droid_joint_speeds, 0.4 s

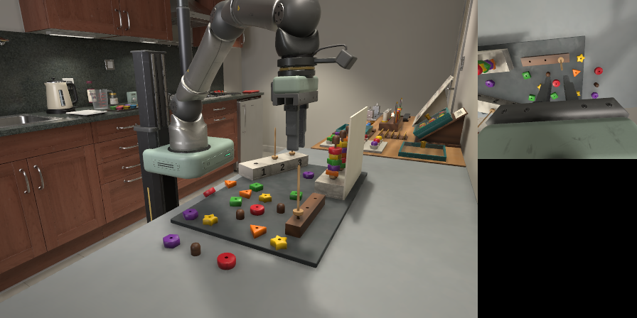R joints 22 43 -22 62 15 75 -40, 583 -354 181, 3 -3 -100, -3 -100 3, 24. Torso joints 502. Base. Camera 761 -892 314, -47 84 -28, 87 49 -2

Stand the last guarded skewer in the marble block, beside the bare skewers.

[0.00, 0.13, -0.08, -0.09, 0.08, -0.03, -0.05, 0.78, 0.000, 0.000, 0.000, 0.000]
